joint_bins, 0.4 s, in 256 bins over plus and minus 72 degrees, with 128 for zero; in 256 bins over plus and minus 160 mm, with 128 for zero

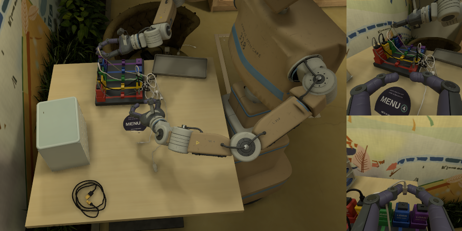R joints 66 41 -89 100 36 -70 149, 627 -310 160, 93 -25 -25, -25 -97 6, 4, tips 0 -9 145, 0 11 145. L joints 66 16 -62 58 -45 24 131, 534 -30 114, 14 -94 -31, -99 -15 1, 18, tips 0 18 130, 0 -17 130. Torso joints 398. Base. Camera 685 729 1124, -20 -53 -82, -94 34 1

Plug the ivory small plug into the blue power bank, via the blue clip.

120 124 131 122 139 134 125 0 128 128 128 128 128 128 128 128 128 128 128 128 128 36 128 128 128 128 128 128 129 128 128 128
